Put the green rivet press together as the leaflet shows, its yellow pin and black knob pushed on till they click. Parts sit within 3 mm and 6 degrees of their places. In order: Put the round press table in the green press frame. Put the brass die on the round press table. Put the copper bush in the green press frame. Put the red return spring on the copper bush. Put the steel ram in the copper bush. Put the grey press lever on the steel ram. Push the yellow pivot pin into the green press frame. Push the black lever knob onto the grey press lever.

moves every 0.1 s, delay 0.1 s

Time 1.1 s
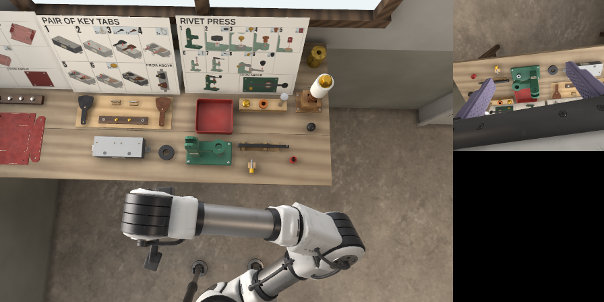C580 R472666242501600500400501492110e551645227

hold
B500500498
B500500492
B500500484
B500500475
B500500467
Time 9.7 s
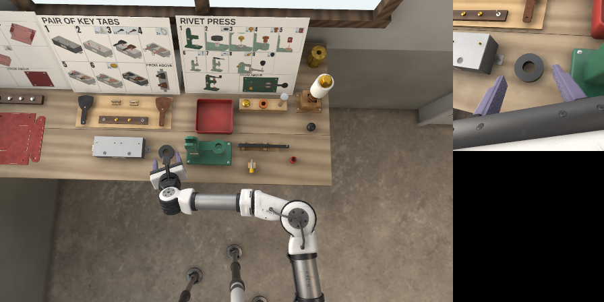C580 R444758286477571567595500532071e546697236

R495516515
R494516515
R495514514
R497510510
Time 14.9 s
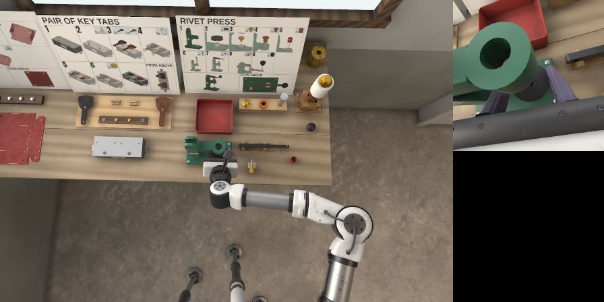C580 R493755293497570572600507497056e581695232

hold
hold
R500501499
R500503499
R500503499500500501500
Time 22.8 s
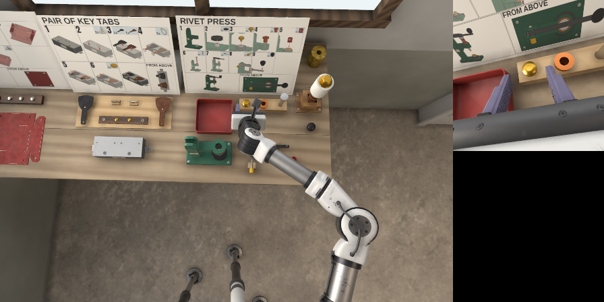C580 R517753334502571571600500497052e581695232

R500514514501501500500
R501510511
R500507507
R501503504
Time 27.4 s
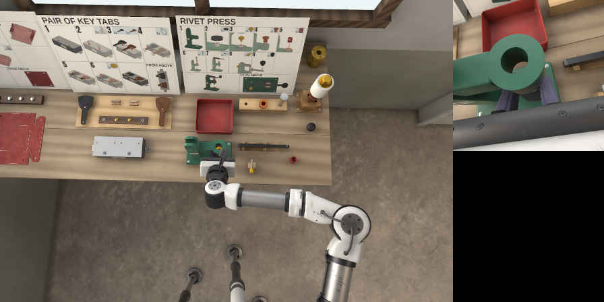C580 R492751293503570571600500497027e578691233

R500505500
R500505500
R500504500
R500504500
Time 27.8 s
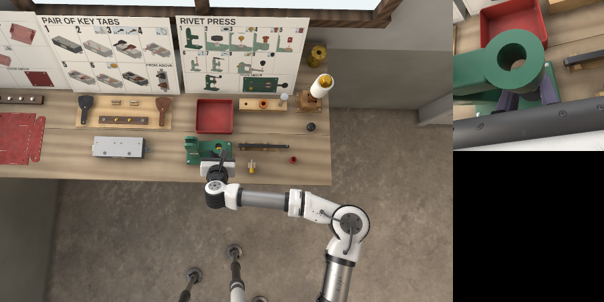C580 R492753293503570571600500497027e578692233

R500503500
R500503500
R500504500
R500505500
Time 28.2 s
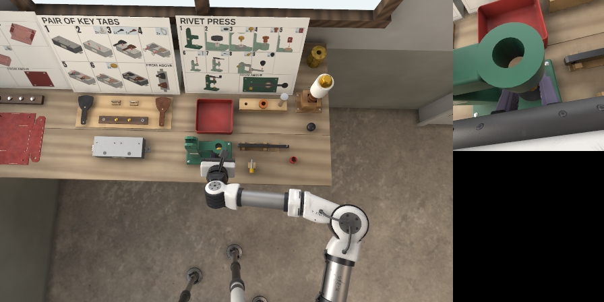C580 R492755293503570571600500497027e577693233

R500504500
R500504500
R500504500
hold
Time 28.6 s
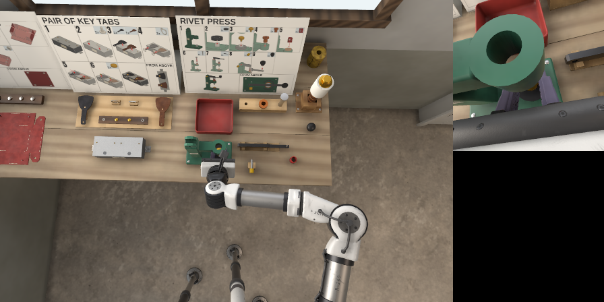C580 R492757293503570572600500497027e577694233

hold
R500500500
hold
hold
hold
R500500500500500500516
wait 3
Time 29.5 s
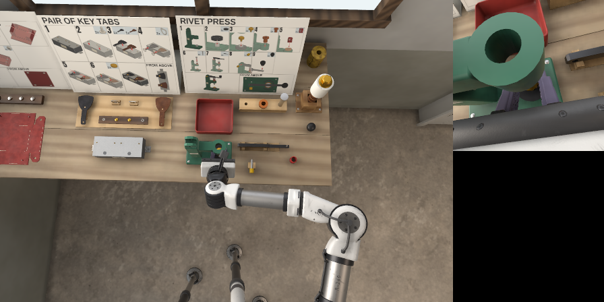C580 R492757293503570572600500497035e577694233

hold
hold
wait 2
R500499495
R499497488
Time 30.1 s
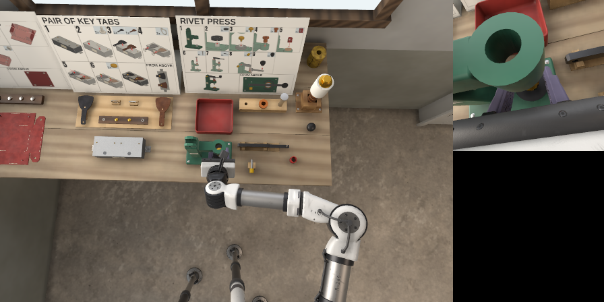C580 R492757292503570572600500497043e578694233

R499492478
R500487471499500500516
R504486471
R510487478
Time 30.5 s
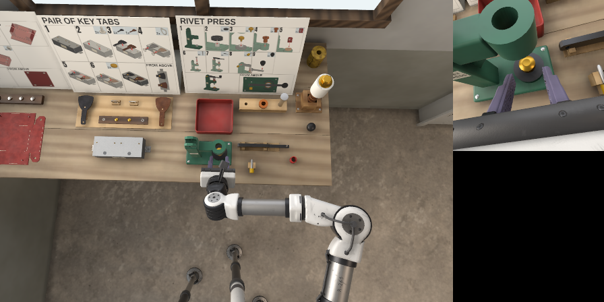C580 R493752282502570571600500497047e580691232

R523490490500502499500
R535493503500503499500e529489488
R542495515500503500500
R544496524500503500500
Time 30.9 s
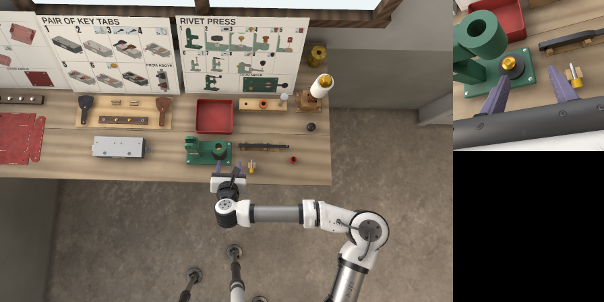C580 R506748282505570571600499494059e591688228

R541497533500504500500
R535498540500504500500
R529500544500504500500e505499497
R524501547500504500500
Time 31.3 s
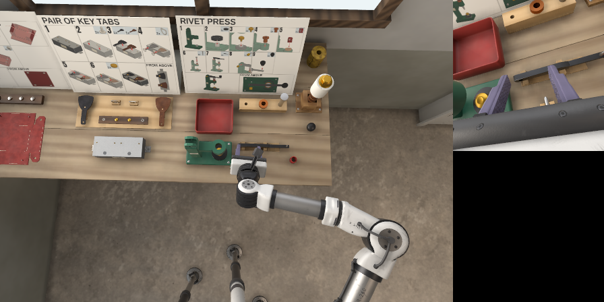C580 R521748298509570570599499488059e599688224

R520501549500504500500
R517502549500504500500
R515502547501503500500
R513501544501503500500
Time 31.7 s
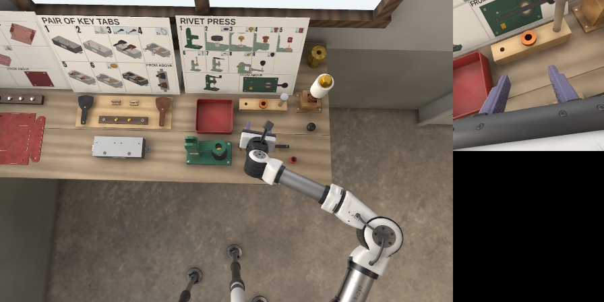C580 R529749319513571569598499482059e594690226

R510501534
R506501522501501500500
R502500511501501500500
R500499505
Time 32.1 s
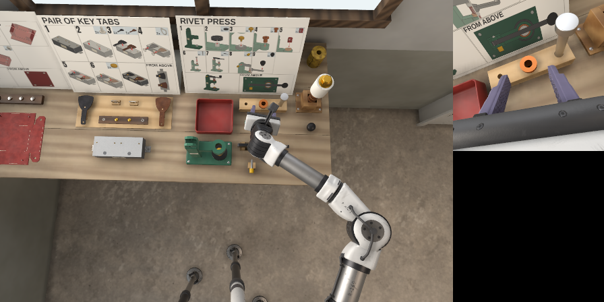C580 R532749329515570569598499480059e590692229

hold
hold
hold
R500503503
R501507507
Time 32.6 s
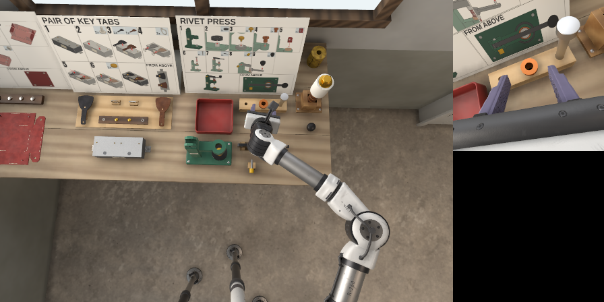C580 R532749330515570570598499480059e589693229

R503513512
R504516515500500501500
R504516516
R503513514
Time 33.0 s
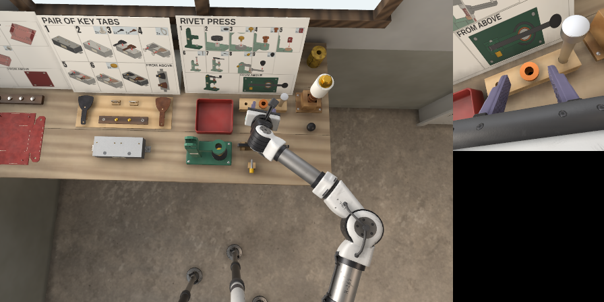C580 R533755335515571569598500480059e586697230

R502510510
R501507507
hold
R500501501
